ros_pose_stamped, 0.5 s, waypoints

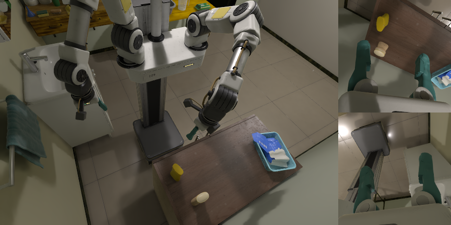R 268 -399 1209, 0 0 -100, 0 -100 0, 72. L 500 -69 1200, -6 -14 -99, -21 97 -12, 72. Camera 696 -326 1741, -48 30 -83, 43 90 7
right_pose: {position: {x: 0.2684, y: -0.3995, z: 1.2085}, orientation: {x: -1.000, y: -0.001, z: 0.001, w: 0.001}}
right_gripper: {position: 0.0720}
left_pose: {position: {x: 0.4999, y: -0.0693, z: 1.1995}, orientation: {x: 0.105, y: -0.992, z: 0.065, w: 0.036}}
left_gripper: {position: 0.0720}

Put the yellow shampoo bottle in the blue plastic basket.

right_pose: {position: {x: 0.2685, y: -0.3997, z: 1.2086}, orientation: {x: -1.000, y: -0.001, z: 0.001, w: 0.001}}
left_pose: {position: {x: 0.5056, y: -0.0826, z: 1.2082}, orientation: {x: 0.343, y: -0.905, z: 0.223, w: 0.119}}
